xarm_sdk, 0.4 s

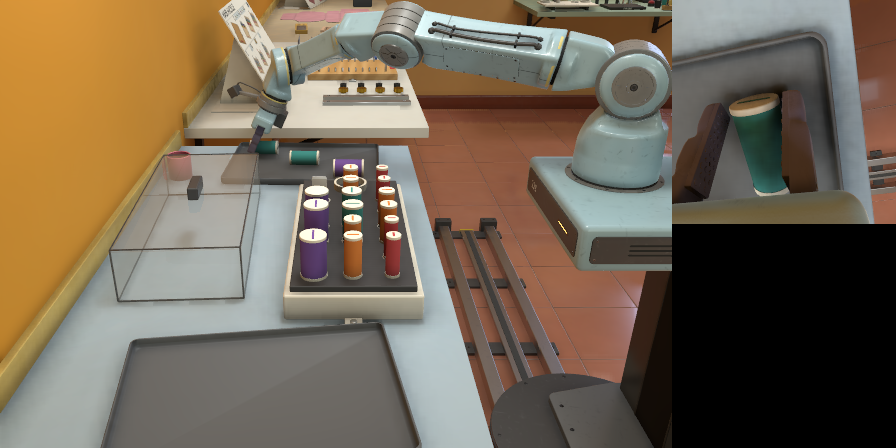R 751 -358 28, 42 -2 -91, -4 -100 0, 40. Base. Camera 546 1113 514, 1 -90 -43, -100 -1 0
arm.set_servo_cartesian([751.3, -357.8, 27.7, 179.9, -24.9, -2.3])
arm.set_gripper_position(466)
base.move(0.0, 0.0, 0.0)

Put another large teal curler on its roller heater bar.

arm.set_servo_cartesian([751.2, -356.2, 27.4, 179.9, -25.0, -2.3])
arm.set_gripper_position(289)
base.move(0.0, 0.1, 0.0)
